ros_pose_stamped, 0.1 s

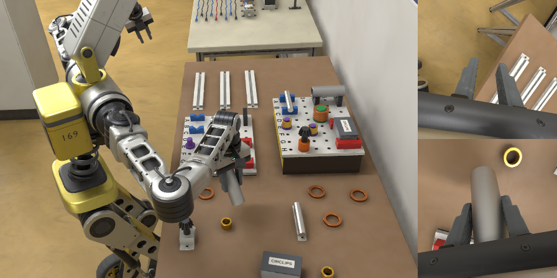R 293 -366 104, 0 -7 -100, -100 -6 0, 39. L 378 456 224, 28 20 -94, 95 -16 25, 26. Base. Camera -155 -1159 976, 35 71 -61, 88 -48 -6
right_pose: {position: {x: 0.2929, y: -0.3661, z: 0.1043}, orientation: {x: 0.729, y: -0.684, z: 0.023, w: 0.024}}
right_gripper: {position: 0.0388}
left_pose: {position: {x: 0.3779, y: 0.4559, z: 0.2244}, orientation: {x: 0.743, y: 0.646, z: 0.174, w: 0.017}}
left_gripper: {position: 0.0263}
base: {forward: 0.0000, left: 0.0000, turn_left: 0.000}

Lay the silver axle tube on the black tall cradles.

right_pose: {position: {x: 0.3322, y: -0.3114, z: 0.1050}, orientation: {x: 0.776, y: -0.622, z: 0.083, w: 0.068}}
right_gripper: {position: 0.0286}
left_pose: {position: {x: 0.3781, y: 0.4562, z: 0.2241}, orientation: {x: 0.743, y: 0.646, z: 0.174, w: 0.017}}
